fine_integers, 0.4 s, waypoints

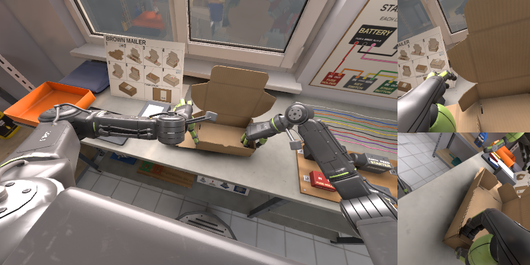R 464 -102 39, 0 -5 -100, -12 99 -5, 5, tips 15 37 123, 23 57 123, 6 57 124, -10 43 55, -22 42 51. L 445 140 135, 29 -20 -93, -88 -43 -19, 96, tips 15 36 106, 21 -130 107, -5 -142 101, -6 -124 108, -31 -125 84. Base. Head 16 54. Camera 93 21 594, 56 16 -81, 28 -96 0
46406,-10228,3893,1939,-31311,825,514,1532,3687,12344,2279,5659,12347,563,5745,12362,-974,4325,5535,-2166,4166,5077,44454,13970,13508,25845,-16754,5667,9600,1494,3637,10632,2075,-12968,10721,-503,-14204,10054,-623,-12374,10799,-3056,-12463,8374,0,0,0,2801,9473

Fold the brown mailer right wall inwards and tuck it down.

44552,-12427,3870,-13,-31365,885,0,1678,5336,11688,2180,5070,12153,551,5034,12046,-985,4297,5564,-2120,4169,5072,44801,17507,13770,24711,-19231,5411,9600,1505,3621,10650,2070,-12971,10716,149,-13106,10804,-957,-13057,10459,-3097,-12553,8288,4,-10,-5,2794,9472
